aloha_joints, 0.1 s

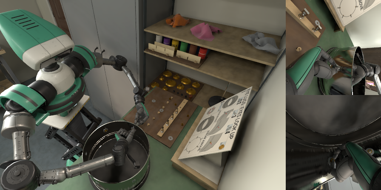R joints 77 51 -89 94 142 -61 138, 450 -27 117, 15 99 0, -60 9 -79, 1, tips 18 35 106, 19 58 108, 6 44 63, -10 42 56, -22 42 51. L joints 46 55 -63 108 110 -25 68, 461 14 116, -16 -99 0, -80 13 58, 0, tips 17 -38 124, 17 -53 126, 6 -45 63, -10 -43 56, -22 -42 51. Torso joints 345. Base. Camera 664 -485 833, -24 70 -68, 95 32 0
[0.806, 0.966, -1.101, 1.893, 1.925, -0.440, 1.183, 0.00, 0.017, -0.038, 0.124, 0.017, -0.053, 0.126, 0.006, -0.045, 0.063, -0.010, -0.043, 0.056, -0.022, -0.042, 0.051, 1.343, 0.891, -1.560, 1.642, 2.486, -1.060, 2.407, 0.02, 0.018, 0.035, 0.106, 0.019, 0.058, 0.108, 0.006, 0.044, 0.063, -0.010, 0.042, 0.056, -0.022, 0.042, 0.051, 0.345, 0.000, 0.000, 0.000]

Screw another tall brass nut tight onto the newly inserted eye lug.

[0.507, 0.858, -0.829, 1.869, 2.085, -0.379, 0.585, 0.00, 0.018, -0.052, 0.119, 0.019, -0.038, 0.120, 0.006, -0.045, 0.063, -0.010, -0.043, 0.056, -0.021, -0.042, 0.051, 1.324, 0.839, -1.551, 1.541, 2.587, -1.175, 2.485, 0.00, 0.018, 0.041, 0.103, 0.020, 0.050, 0.104, 0.006, 0.045, 0.063, -0.011, 0.042, 0.056, -0.021, 0.042, 0.051, 0.345, 0.000, 0.000, 0.000]
